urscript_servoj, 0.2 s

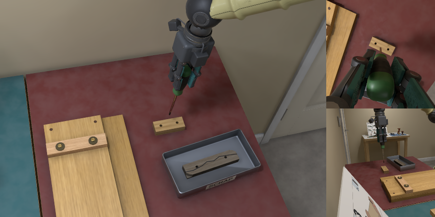R joints 142 29 24 105 -42 -50 49, 737 -224 229, 3 11 -99, -29 -95 -12, 28. Torso joints 662. Base. Camera 274 316 1099, 39 -41 -82, -64 -77 8
servoj([2.4748, 0.5123, 0.4275, 1.8339, -0.7349, -0.8794, 0.8616])
rq_move(190)
set_torso([0.662])
set_base([0.000, 0.000, 0.0000])

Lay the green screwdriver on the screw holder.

servoj([2.4679, 0.5735, 0.4086, 1.8565, -0.7640, -0.8593, 0.8132])
rq_move(214)
set_base([0.000, 0.000, -0.0007])
